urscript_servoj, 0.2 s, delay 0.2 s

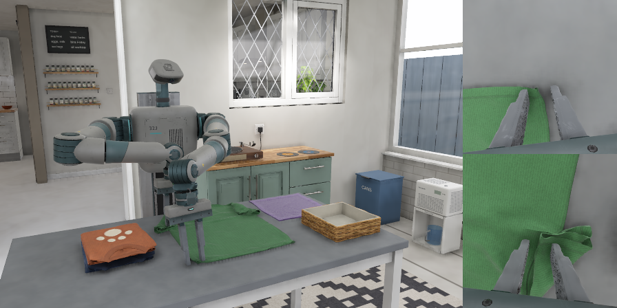R joints 90 22 -96 114 -93 86 -96, 505 -42 19, 0 -3 -100, 15 -99 3, 34. L joints 87 -10 -95 29 84 -82 47, 809 -29 15, 13 7 -99, 14 -99 -5, 34. Torso joints 581. Base. Camera 1800 -228 517, -94 30 -19, 31 95 -1
servoj([1.5625, 0.3820, -1.6802, 1.9892, -1.6290, 1.5027, -1.6839]) # right
rq_move(188) # right
servoj([1.5223, -0.1671, -1.6510, 0.4982, 1.4739, -1.4328, 0.8154]) # left
rq_move(187) # left
set_torso([0.581])
set_base([0.000, 0.000, 0.0000])

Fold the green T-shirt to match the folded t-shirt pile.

servoj([1.5524, 0.3818, -1.6867, 1.9860, -1.6411, 1.4968, -1.6856]) # right
servoj([1.5214, -0.1690, -1.6508, 0.4932, 1.4742, -1.4322, 0.8123]) # left
